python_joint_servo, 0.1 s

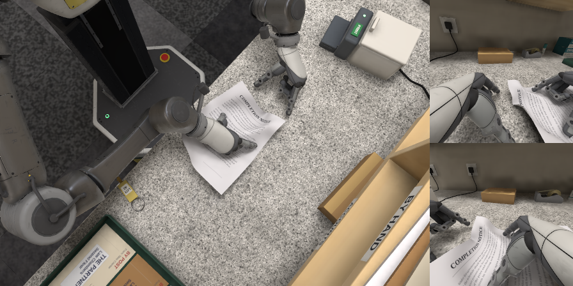R joints 50 42 -102 113 -12 -56 145, 500 -1 17, 5 56 -83, 99 -12 -2, 71, tips 9 -9 133, 16 111 134, 6 47 80, -11 44 71. L joints 24 57 -70 115 1 -31 108, 514 130 30, -3 -61 -79, -100 1 3, 71, tips 9 9 133, 16 -110 135, 7 -47 80, -11 -43 72. Torso joints 850. Camera 623 -233 953, -15 17 -97, 75 66 -1
right.servo_j([0.868, 0.725, -1.774, 1.980, -0.213, -0.985, 2.523])
right.gripper.move(0.071)
right.move_thumb(0.009, -0.009, 0.133)
right.move_index(0.016, 0.111, 0.134)
right.move_middle(0.006, 0.047, 0.080)
right.move_ring(-0.011, 0.044, 0.071)
left.servo_j([0.425, 0.991, -1.218, 2.014, 0.022, -0.537, 1.893])
left.gripper.move(0.071)
left.move_thumb(0.009, 0.009, 0.133)
left.move_index(0.016, -0.110, 0.135)
left.move_middle(0.007, -0.047, 0.080)
left.move_ring(-0.011, -0.043, 0.072)
torso.move(0.850)

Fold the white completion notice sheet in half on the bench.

right.move_thumb(0.009, -0.009, 0.134)
right.move_middle(0.007, 0.047, 0.080)
left.servo_j([0.406, 0.968, -1.204, 1.999, 0.005, -0.522, 1.895])
left.move_thumb(0.009, 0.009, 0.134)
left.move_middle(0.006, -0.047, 0.080)
left.move_ring(-0.011, -0.043, 0.071)
